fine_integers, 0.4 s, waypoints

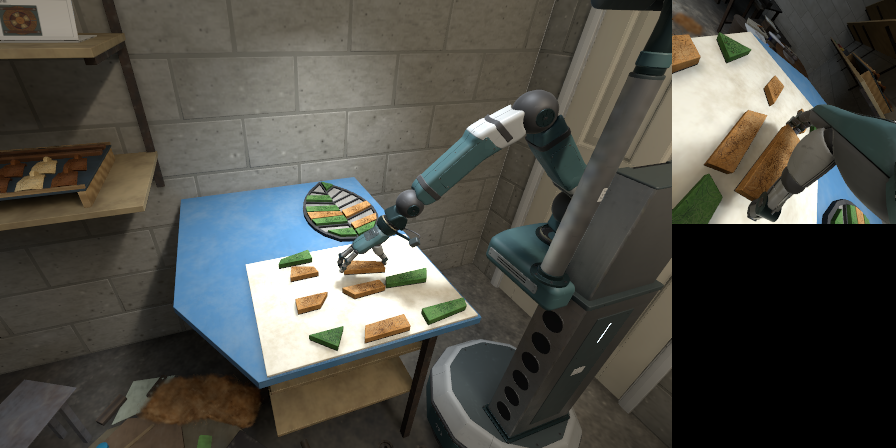R 200 577 63, 14 0 -99, 8 100 1, 96, tips 16 -20 118, 21 112 121, 4 108 123. Base. Camera -506 911 711, 79 -28 -54, -31 -95 2
19988,57745,6250,1210,30035,56,9600,1619,-1978,11832,2132,11177,12090,383,10819,12348,0,0,0

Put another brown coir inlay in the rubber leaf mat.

20179,57727,6232,1218,30052,57,9600,1606,-1545,11954,2090,10219,12408,367,10744,12355,5431,2,5
